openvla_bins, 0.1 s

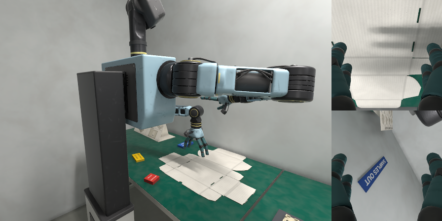R 263 -57 950, -47 6 88, -81 -43 -40, 112, tips 19 -66 131, 19 66 131, -19 66 131, -19 -66 131. L 169 224 954, 1 98 18, -65 -13 75, 112, tips 19 66 131, 19 -66 131, -19 -66 131, -19 66 131. Base. Camera 1337, -2 -98 -19

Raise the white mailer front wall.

143 159 120 120 154 115 255 128 128 128 128 128 128 128 128 128 128 128 128 128 128 128 128 128 128 255 128 128 128 128 128 128 128 128 128 128 128 128 128 128 128
